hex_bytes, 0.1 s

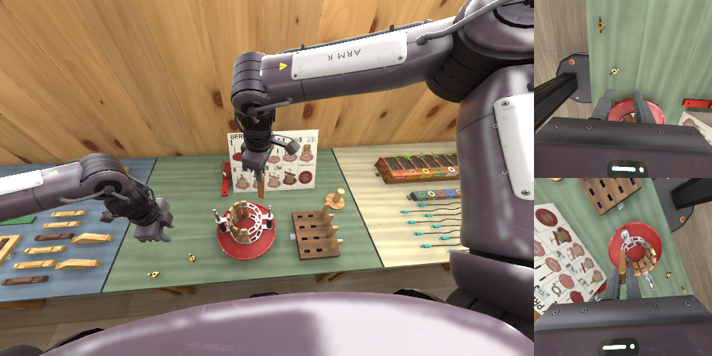R -19 413 335, 1 100 0, -35 0 -94, 9. L -315 556 215, 0 100 1, -7 -1 100, 34. Base. Camera 776, 0 79 62, 100 0 0

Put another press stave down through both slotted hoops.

75C7F18BD80880B842FFF800800800800800800AFD800800800
